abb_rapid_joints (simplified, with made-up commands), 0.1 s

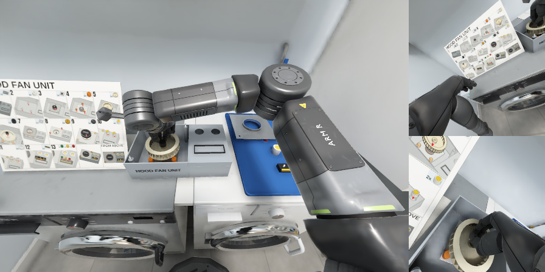R joints 115 15 -101 99 69 -90 105, 530 -15 85, 1 0 -100, 93 -36 0, 0, tips 28 49 118, 23 56 124, 6 60 125, -10 43 56, -22 42 50. L joints 124 100 -75 124 97 -92 20, 332 422 203, 0 0 -100, -100 9 0, 96, tips 15 12 123, 21 -106 124, 4 -106 125, -13 -107 122, -28 -104 102. Torso joints 204. Base. Head -20 35. Camera 145 -26 444, 68 -28 -67, -34 -94 5
T_ROB_R: MoveAbsJ [114.9,15.0,-100.6,98.8,69.3,-90.5,105.1], v10, fine, tool0;
T_ROB_R: g_MoveTo 0.0;
T_ROB_R: Set_thumb [27.6,48.9,117.8];
T_ROB_R: Set_index [22.8,56.5,124.1];
T_ROB_R: Set_middle [5.6,60.3,125.3];
T_ROB_R: Set_ring [-10.0,43.1,55.8];
T_ROB_R: Set_little [-21.9,41.9,50.5];
T_ROB_L: MoveAbsJ [124.4,100.1,-74.5,124.0,97.3,-92.2,20.2], v10, fine, tool0;
T_ROB_L: g_MoveTo 96.0;
T_ROB_L: Set_thumb [15.1,12.0,123.1];
T_ROB_L: Set_index [21.1,-105.7,124.2];
T_ROB_L: Set_middle [4.0,-106.2,125.3];
T_ROB_L: Set_ring [-12.5,-106.9,121.5];
T_ROB_L: Set_little [-28.1,-104.4,102.2];
Set_torso [203.5];
Set_base [0.0,0.0,0.0];
Set_head [-20.1,35.0];

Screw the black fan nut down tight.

T_ROB_R: MoveAbsJ [115.4,14.5,-100.7,98.5,70.5,-92.4,107.9], v30, fine, tool0;
T_ROB_R: g_MoveTo 0.4;
T_ROB_R: Set_thumb [16.6,42.8,120.4];
T_ROB_R: Set_index [22.8,53.9,123.1];
T_ROB_R: Set_middle [5.7,53.2,122.3];
T_ROB_R: Set_ring [-10.1,43.3,55.7];
T_ROB_R: Set_little [-21.5,41.9,50.4];
T_ROB_L: MoveAbsJ [124.6,100.0,-74.3,124.0,97.4,-92.5,20.3], v10, fine, tool0;
Set_torso [202.5];
Set_base [-0.2,0.0,0.0];
